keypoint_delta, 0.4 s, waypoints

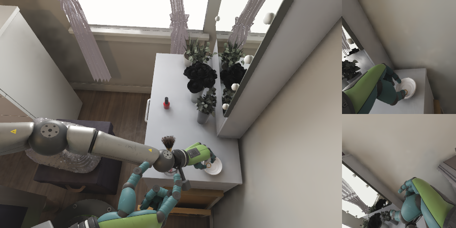R -15 396 89, 33 27 90, 94 1 -35, 34, tips 15 13 124, 15 80 125, 6 44 74, -10 40 66, -21 39 59. L 158 767 212, 44 90 -6, -79 35 -51, 10, tips 15 -29 124, 15 -65 125, 7 -44 75, -10 -40 66, -22 -39 60. Camera 824, 1 87 49, 100 -2 0

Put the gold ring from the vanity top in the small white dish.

R500500500t500500500i500500500m500500500r500500500l499500500 L482425499490504493508496505t500508500i500493500r500500500l500500500
